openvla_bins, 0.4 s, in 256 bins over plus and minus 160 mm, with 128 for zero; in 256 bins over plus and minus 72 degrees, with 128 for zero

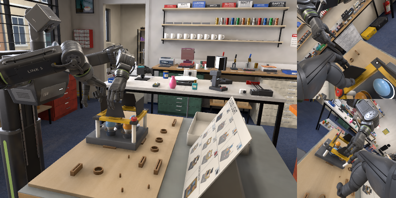R -198 15 803, -3 97 26, 48 -22 85, 41, tips 12 3 98, 12 76 98, 5 36 62, -8 34 55, -18 33 50. L -145 24 945, -3 97 23, 26 -21 94, 36, tips 13 -15 105, 20 -64 106, 5 -64 106, -8 -34 52, -18 -33 46. Base. Camera 476, 3 -97 -26

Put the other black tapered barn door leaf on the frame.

128 128 128 128 128 128 129 128 128 128 128 128 128 128 128 128 128 128 128 128 128 128 135 90 145 129 120 126 191 128 132 128 128 124 128 128 125 128 128 128 130 128 128 129 128 128 128
